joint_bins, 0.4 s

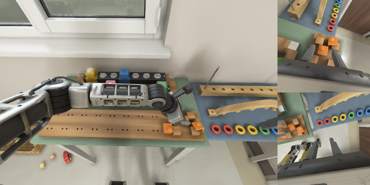R joints 88 109 -92 138 -98 78 -151, 268 -391 206, 17 -1 -99, 0 -100 1, 40. L joints 59 7 -93 90 57 -43 4, 360 -185 82, 8 -66 -74, -99 -12 0, 56. Torso joints 454. Base. Head 2 52. Camera 116 2 540, 62 2 -78, 3 -100 0

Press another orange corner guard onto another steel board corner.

128 128 128 128 128 128 128 92 127 124 126 123 128 130 122 130 128 128 128 128 128 128
